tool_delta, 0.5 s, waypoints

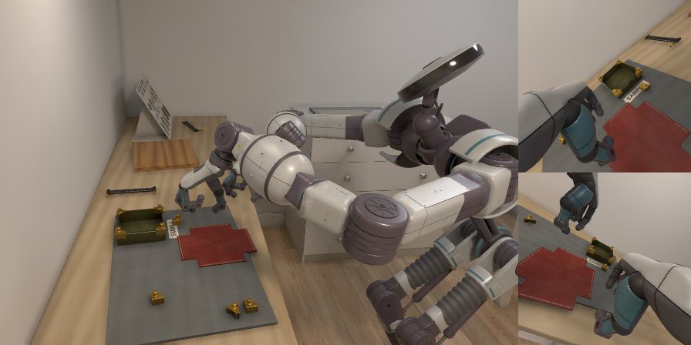R -37 645 1310, -15 99 -3, -99 -15 -6, 30, tips 23 20 142, 25 86 136, 8 55 93. L -145 605 1132, 11 99 1, 99 -11 1, 29, tips 24 -21 140, 25 -86 135, 8 -54 93. Base. Camera 744, 1 39 92, 100 -3 0

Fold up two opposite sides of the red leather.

R565482536500500500482t501514491i501493500m500500500 L492447558495498514483t500486493i501507500m500500500 B500500500
